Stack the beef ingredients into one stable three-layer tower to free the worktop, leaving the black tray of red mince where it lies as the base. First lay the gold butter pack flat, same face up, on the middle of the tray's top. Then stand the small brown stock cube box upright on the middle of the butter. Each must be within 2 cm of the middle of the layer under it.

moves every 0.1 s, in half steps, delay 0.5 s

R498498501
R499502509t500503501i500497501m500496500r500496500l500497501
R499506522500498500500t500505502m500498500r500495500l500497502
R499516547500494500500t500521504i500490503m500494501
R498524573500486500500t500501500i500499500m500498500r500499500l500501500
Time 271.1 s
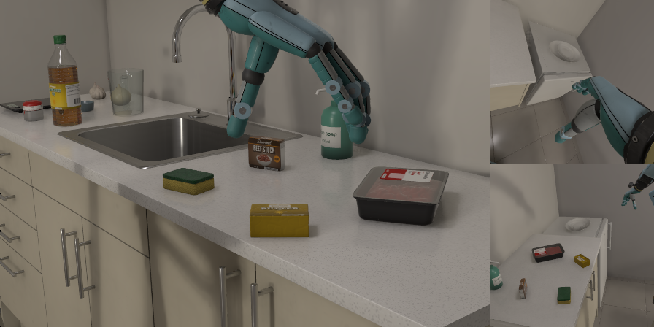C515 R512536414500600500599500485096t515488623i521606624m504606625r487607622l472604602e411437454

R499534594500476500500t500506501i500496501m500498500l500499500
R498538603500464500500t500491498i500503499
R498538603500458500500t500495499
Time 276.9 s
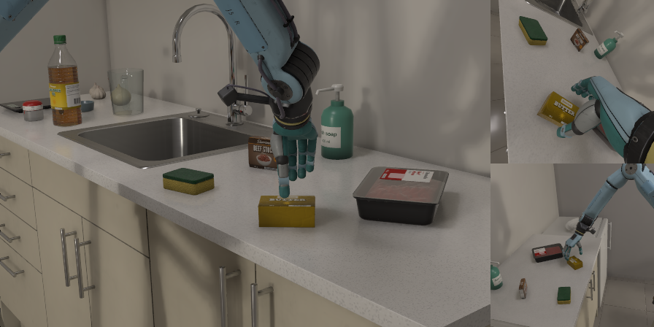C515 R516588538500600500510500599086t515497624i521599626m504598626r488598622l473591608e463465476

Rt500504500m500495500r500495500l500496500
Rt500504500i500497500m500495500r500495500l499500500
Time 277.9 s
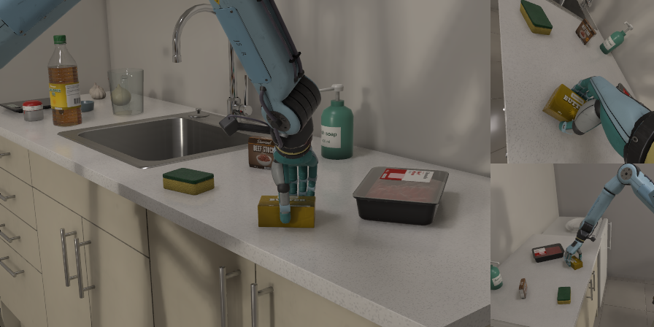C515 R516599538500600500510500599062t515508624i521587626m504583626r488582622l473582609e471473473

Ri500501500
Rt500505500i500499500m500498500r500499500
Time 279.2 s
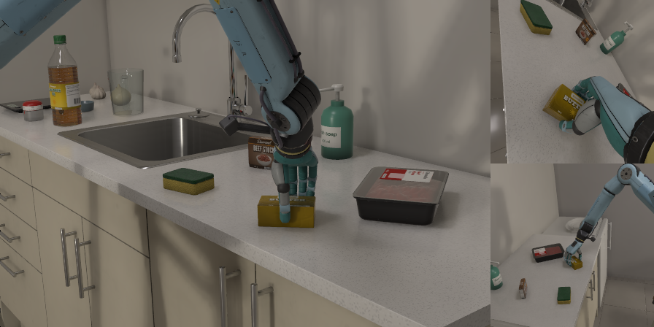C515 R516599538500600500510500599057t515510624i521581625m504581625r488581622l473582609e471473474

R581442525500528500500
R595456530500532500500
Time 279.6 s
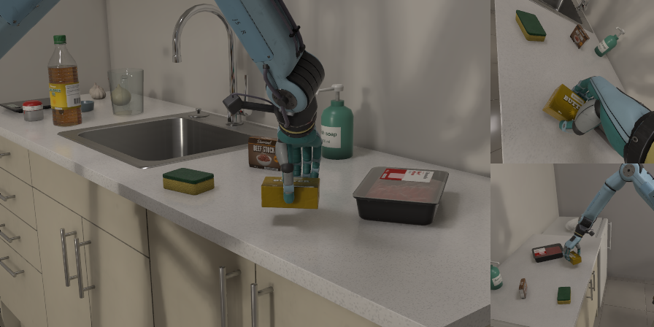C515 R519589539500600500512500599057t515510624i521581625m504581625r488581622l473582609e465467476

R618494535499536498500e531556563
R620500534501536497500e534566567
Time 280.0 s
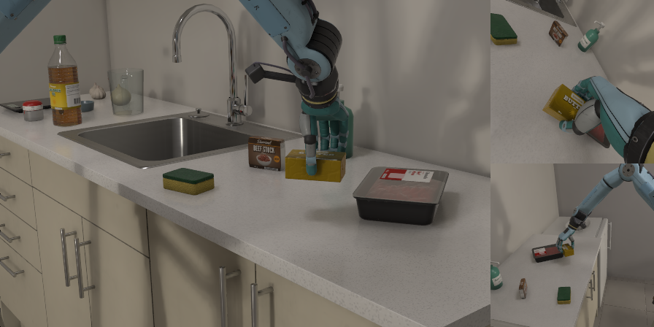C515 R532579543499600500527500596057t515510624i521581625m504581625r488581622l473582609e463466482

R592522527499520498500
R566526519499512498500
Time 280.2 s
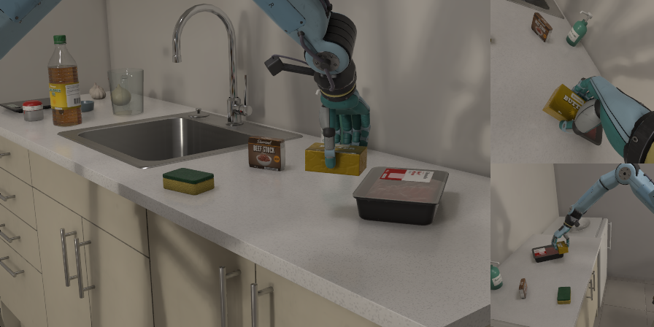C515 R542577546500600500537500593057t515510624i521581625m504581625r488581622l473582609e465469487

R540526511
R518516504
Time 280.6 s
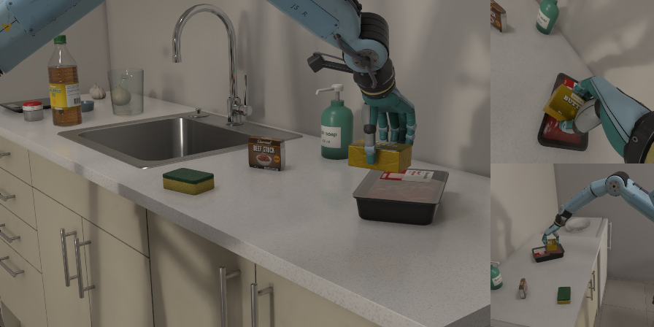C515 R562578552500600500554500584057t515510624i521581625m504581625r488581622l473582609e471482498

R497496499
hold
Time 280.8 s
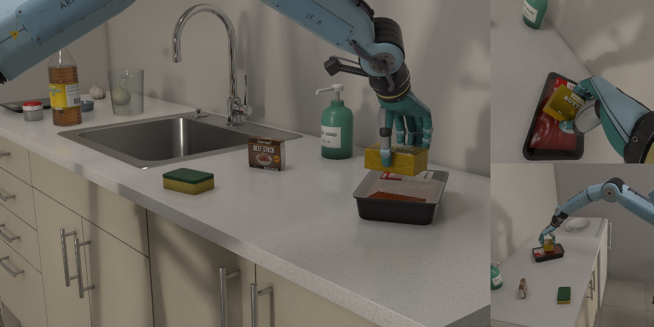C515 R569581554500600500558500581057t515510624i521581625m504581625r488581622l473582609e474489501

hold
R497500499
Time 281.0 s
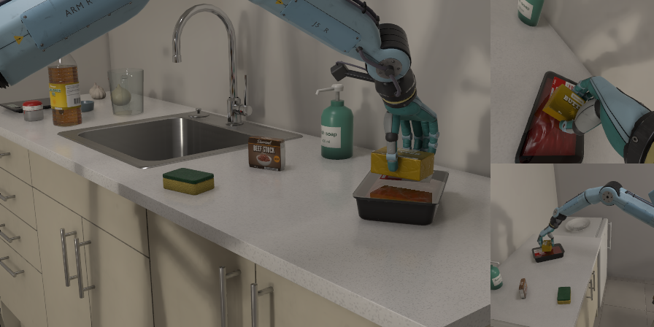C515 R571583555500600500559500581057t515510624i521581625m504581625r488581622l473582609e476492502

R497504499
R497508499
R497508499
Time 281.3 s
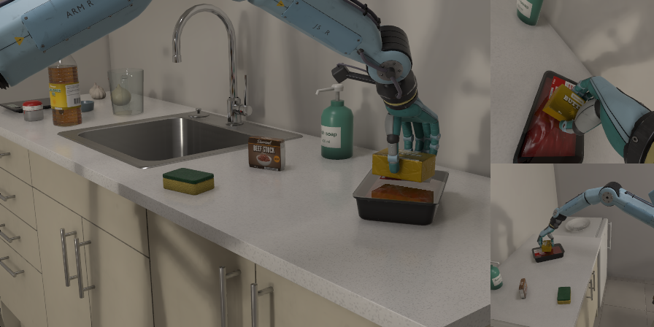C515 R572584555500600500559500581057t515510624i521581625m504581625r488581622l473582609e476493502

R497508499
R497508499
R496508499
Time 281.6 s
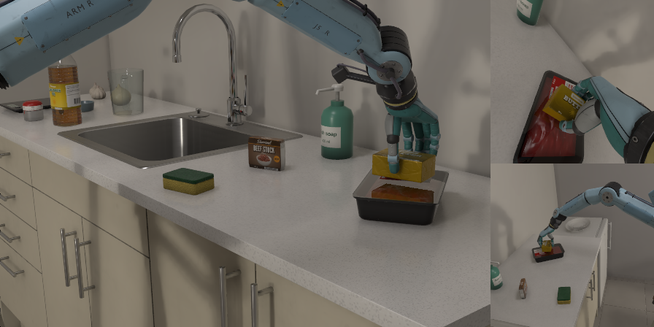C515 R572584555500600500559500581057t515510624i521581625m504581625r488581622l473582609e476493502

R496508499
R497504499499500498500t499511500r500498499
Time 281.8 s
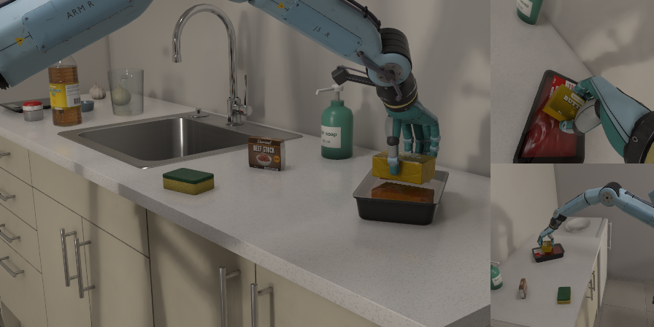C515 R572585554500600500559500581057t515510624i521581625m504581625r488581622l473582609e476493502

R497500499
hold
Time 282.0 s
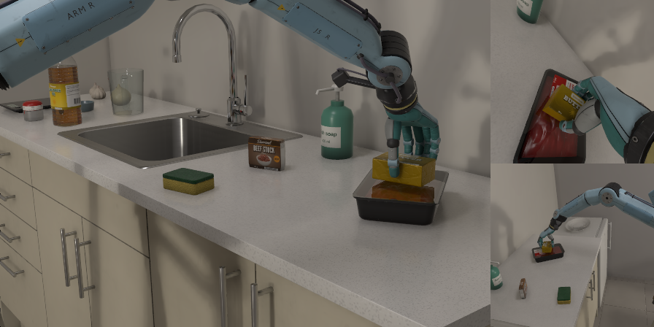C515 R572586554500600500559500581057t515510624i521581625m504581625r488581622l473582609e477494501

R497496499
hold
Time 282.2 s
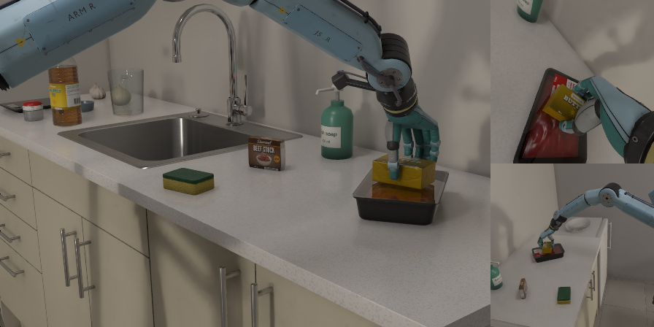C515 R572587554500600500559500581057t515510624i521581625m504581625r488581622l473582609e477494501

hold
hold
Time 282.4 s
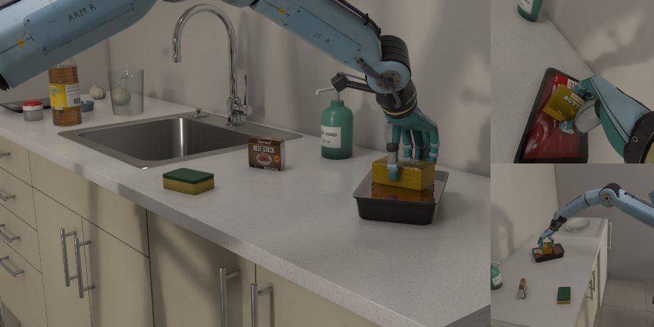C515 R572587554501600500559500581057t515510624i521581625m504581625r488580622l473582609e477494501

hold
hold
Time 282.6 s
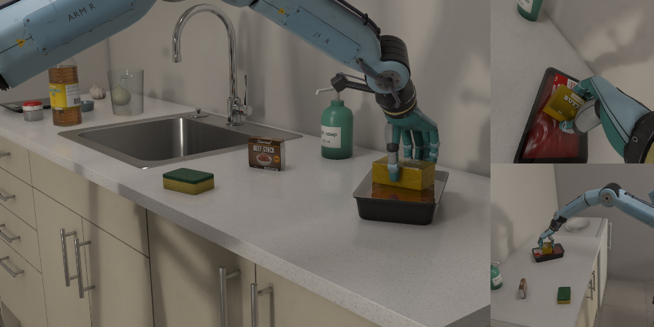C515 R572587554501600500559500581057t515510625i521581625m504581625r487580621l473582609e477494501

R497496499500500500500t499508500i500496500m500497500r500499500
Rt500502500i500499500m500499500r500499500
Rt500499500i500501500m500501500r500501500
R498494501l500501500
R496484501t500499500i500501500m500501500r500501500l500502500
R494470506i500501500m500501500r500502500l500502500
R483454519t500497500i500504500m500504500r500504500l500504500
R469446534t500493500i500508500m500509500r500509500l501505500
R448446558t500492500i500508500r500509500l501505499
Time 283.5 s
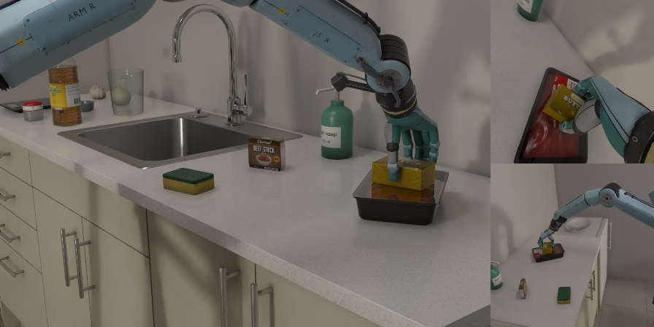C515 R572587554501600499559500581059t515508625i521582625m504582626r487581621l473582609e477494502

R432452579t500495500l500504499
R421464595500498500500t500500499l499504499
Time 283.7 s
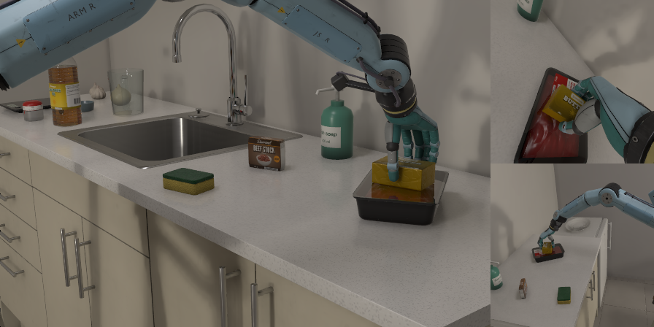C515 R572587554501600499559500581061t515507625i521583625m504582625r487582621l473583609e477494502

R417472603t500503500
R414482604
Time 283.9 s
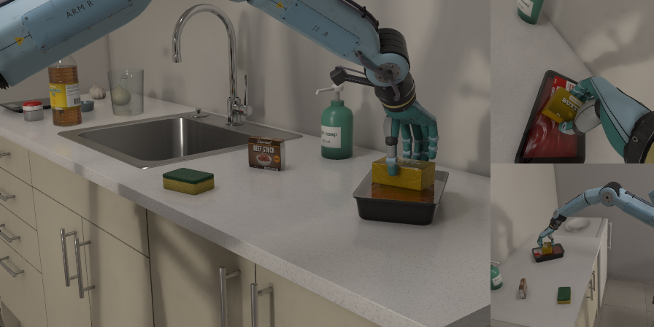C515 R571584555501600499559500581063t515506625i521584625m504584625r487583621l473585609e475492502

R412488605500498500500t500501500
R414492604e443490562
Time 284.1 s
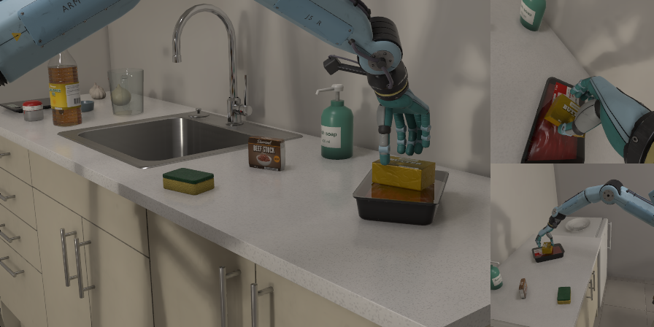C515 R568579559501600499559500581074t515501625i521590625m504590626r487590621l473590609e472488504

R414494604501498502500e444498564
R412494605
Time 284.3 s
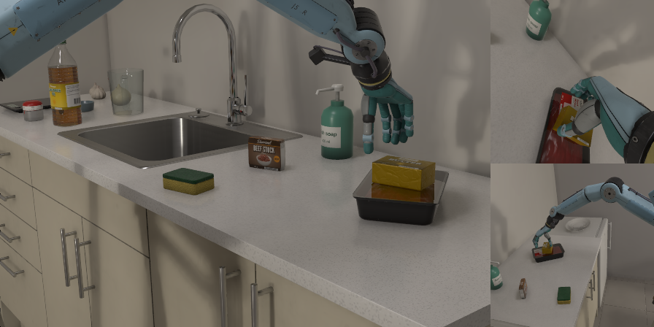C515 R561576567501600500559500581077t515499625i521592625m504591625r487592621l473591609e468485508

R414494604500498500500
R414494604500498500500
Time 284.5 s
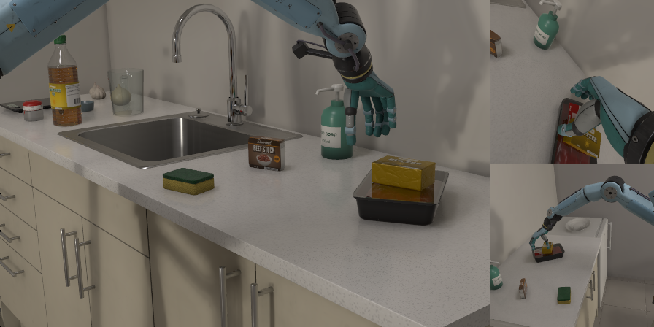C515 R554574576501600499558500581075t515501625i521592625m504591625r487592621l472593608e463483513

R414496604
R414498604500498500500
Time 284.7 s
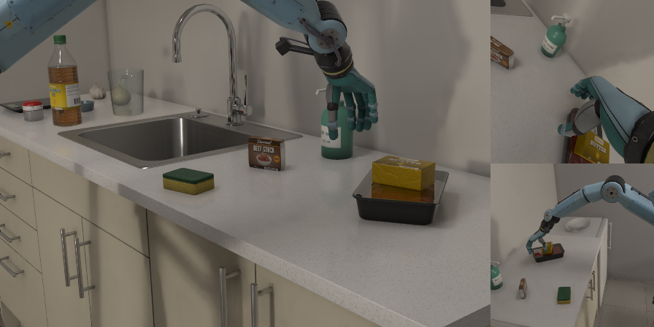C515 R547574585501600499558500582075t515502624i521592625m504591625r487592621l472594608e458482518

R414502604
R420508598502498499500
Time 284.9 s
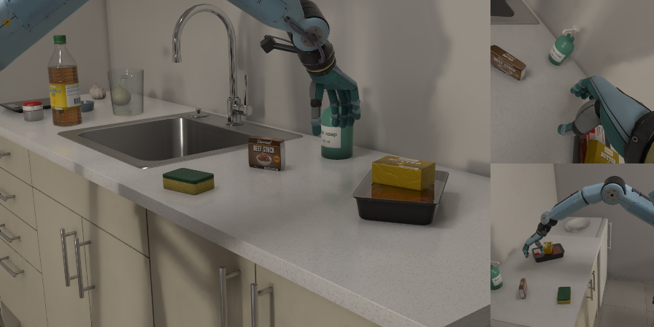C515 R539573595500600500557500582075t515502624i521592625m504591625r487592621l472594608e453482523

R429516586
R448522563
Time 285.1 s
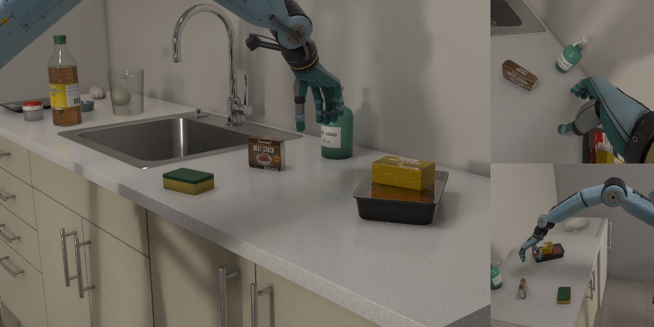C515 R532573604500600500557500582075t515502624i521592625m504591625r487592621l472594608e449482528

R465524540
R483518517
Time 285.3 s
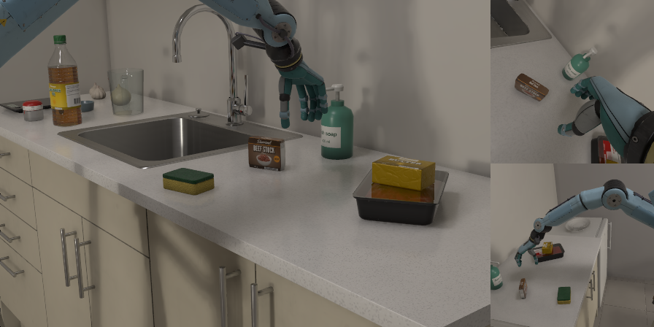C515 R525573613500600499556501583075t515502624i521592625m504591625r487592621l472594608e444483533

R491508505
hold
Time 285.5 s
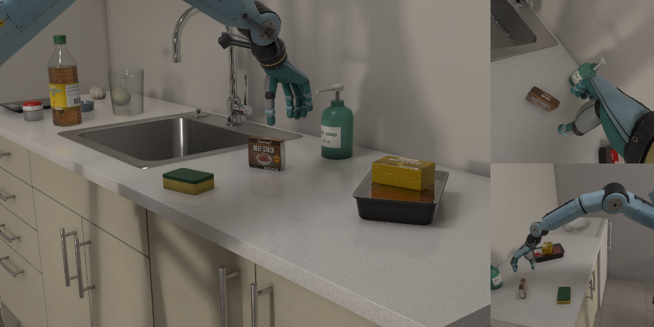C515 R518574622500600500556500583075t515502624i521592625m504591625r487592621l472594608e439486538

hold
hold
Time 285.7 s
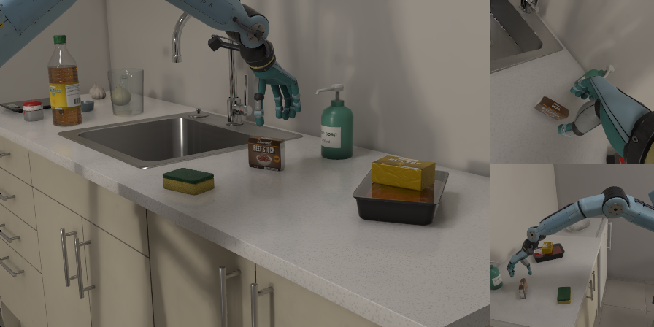C515 R513576628500600500556500583075t515502624i521592625m504591625r487592621l472594608e436488542

hold
hold
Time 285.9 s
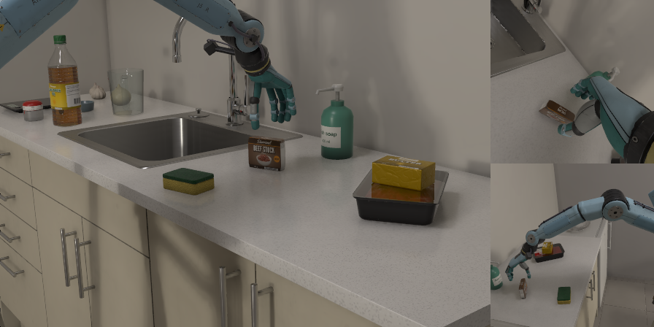C515 R511578630500600500556500583075t515502624i521592625m504591625r487592621l472594608e435490543

hold
hold
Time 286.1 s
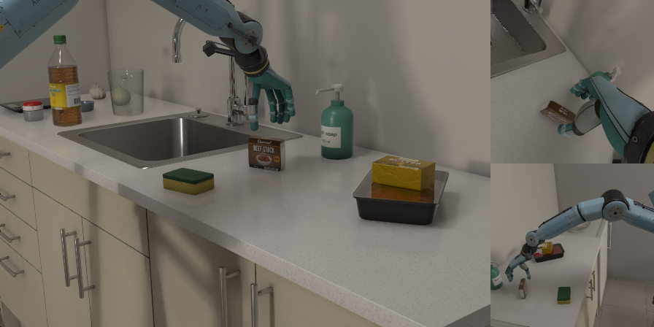C515 R511578631500600500556500583075t515502624i521592625m504591625r487592621l472594608e435490544

hold
R499504496t500504500i500496500m500497500r500496500l500492502
R499514496t500505500i500495500m500495500r500494500l500491502
R499528496t500505500i500495500l500492501e501514508
R499538496t500505500i500495500m500495500r500494500l500495500
R497544497t500505500i500495500m500495500r500495500l500496500
R499544496t500505500i500495500m500495500r500495500l500495500
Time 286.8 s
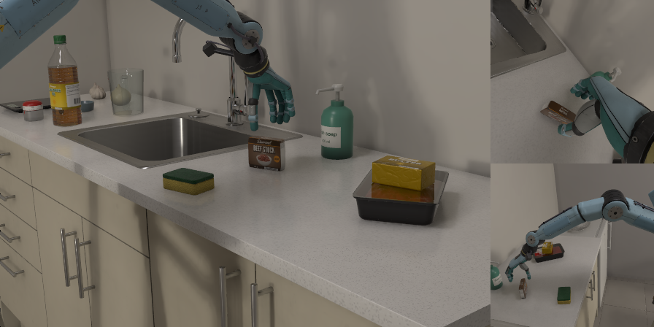C515 R511578631500600500556500583075t515502624i521592625m504591625r487592621l472593608e435490543

R497538499t500505500i500495500m500495500r500495500l500495500
R499528498t500504500i500495500m500495500r500495500l500496500
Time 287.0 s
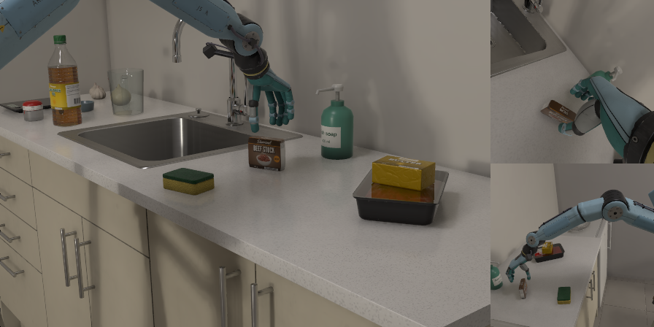C515 R511580630500600500556500583068t515505624i521588625m504588625r487588621l472586609e435490543

R497514499t500504500i500495500m500495500r500495500l500496500
Rt500504500i500495500m500495500r500495500l500495500
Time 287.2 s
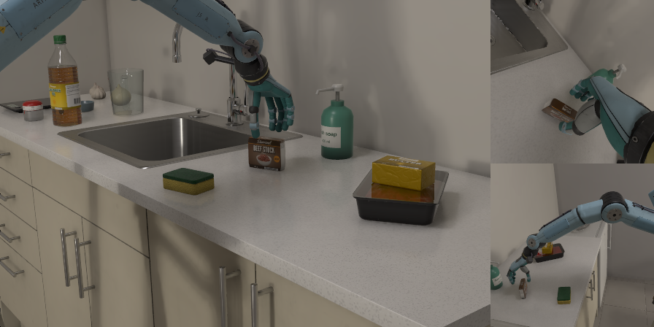C515 R511583630500600500556500583062t515508624i521585625m504585626r487585621l472583609e436492544

Rt500504500i500495500m500495500r500495500
Rt500504500i500495500m500495500r500496500l500495500
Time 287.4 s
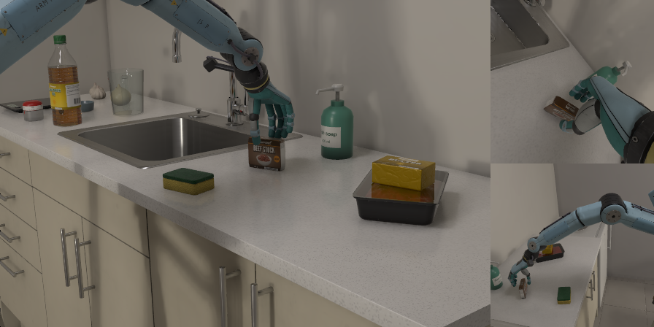C515 R511588630500600500556500583056t515511624i521582625m504582626r487582621l472580609e436494545

Rt500504500i500495500m500495500r500495500l500495500
Rt500504500i500495500m500494500r500496500l500495500
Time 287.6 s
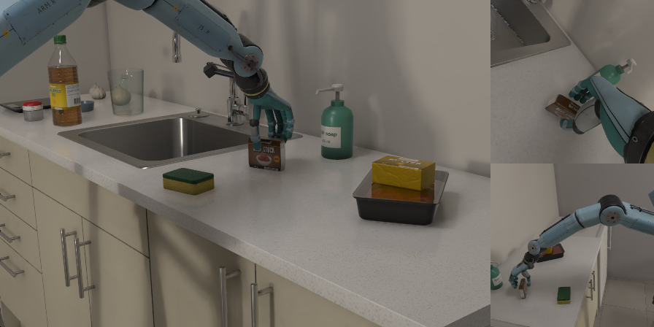C515 R510590630500600500556500583051t515513624i521579625m504579626r487578621l472577609e437495545

Rt500505500i500495500m500494500r500496500l500495500
Rt500505500i500495500m500494500r500496500l500495500
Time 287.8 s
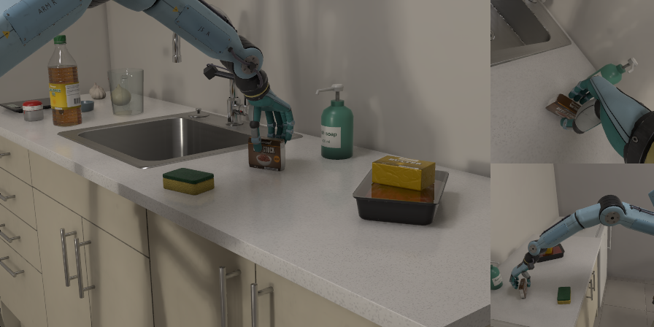C515 R510591630500600500556500583045t515516624i521576625m504576626r487575621l472574609e438495545

Rt500505500i500495500m500494500r500496500l500495500
Rt500505500i500495500m500494500r500496500l500495500
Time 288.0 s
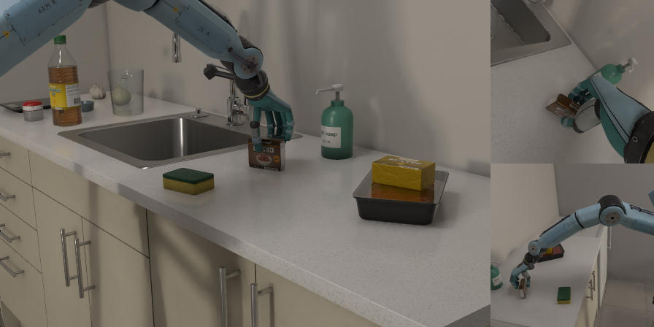C515 R511591630500600500556500583040t515518624i521573625m504573626r487573621l472571609e438495545

Rt500505500i500495500m500494500r500496500l500495500
Rt500502500i500495500m500499500r500496500l500495500
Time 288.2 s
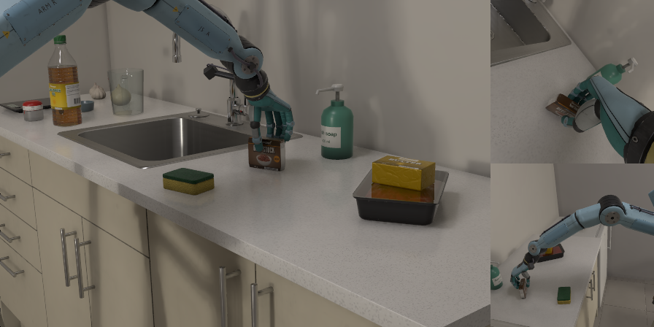C515 R511591630500600500556500583034t515520624i521569625m504569626r487570621l472568609e438495545

Ri500499500m500498499r500495500l500496500
Rt500507498i500498499m500498498r500493500l500499500
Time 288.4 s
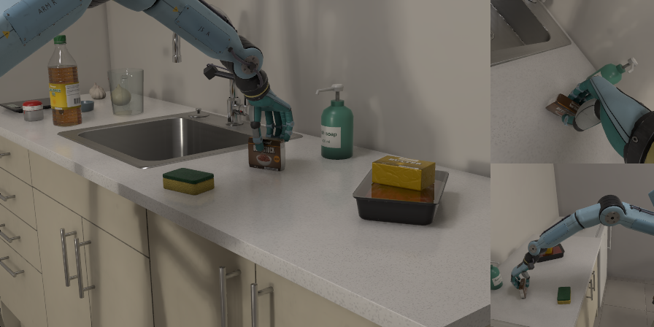C515 R511591630500600500556500583028t515524624i521566625m504565626r487567621l472565609e438495545

Rt500510498i500497499m500497499l500499500
Rr500499500
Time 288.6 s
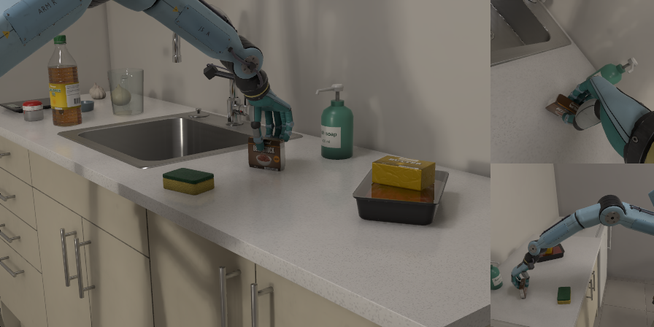C515 R511591630500600500556500583022t515526625i521563625m504563626r487565621l472562609e438495545

Ri500496499r500499500l500499500
Rm500497499
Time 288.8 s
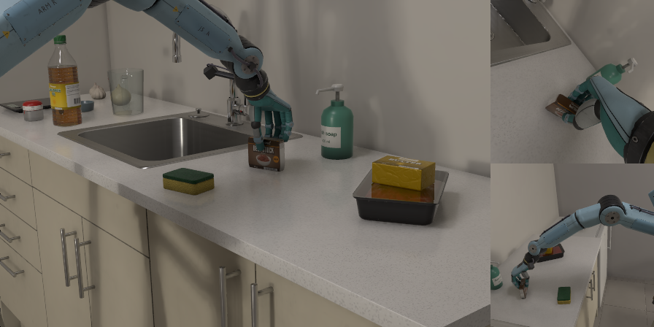C515 R511591630500600500556500583022t515525625i521562626m504562626r487562621l472559610e438495545

Rr500498499
hold
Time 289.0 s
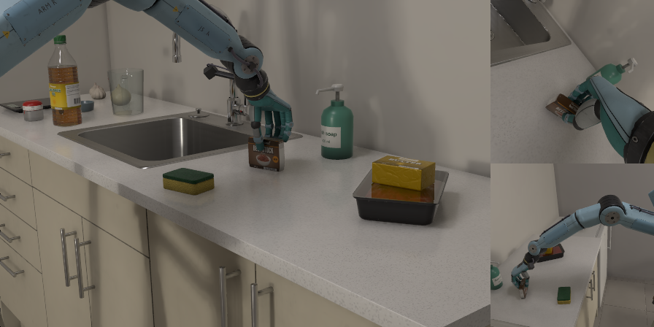C515 R511591630500600500556500583021t516526625i521562626m504561625r487559622l472559610e438495545

hold
R497498499
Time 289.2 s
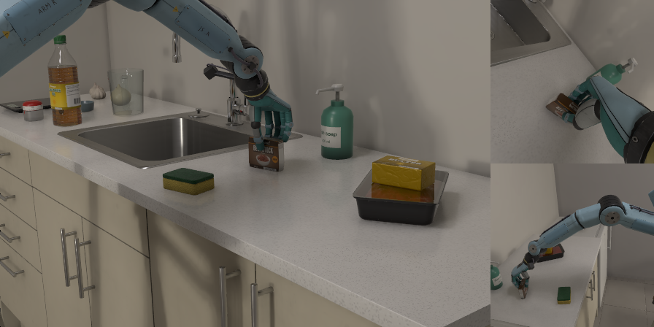C515 R511591630500600500556500583020t516527625i521562626m504561626r487559622l472558610e438495545

R498498501
hold
hold
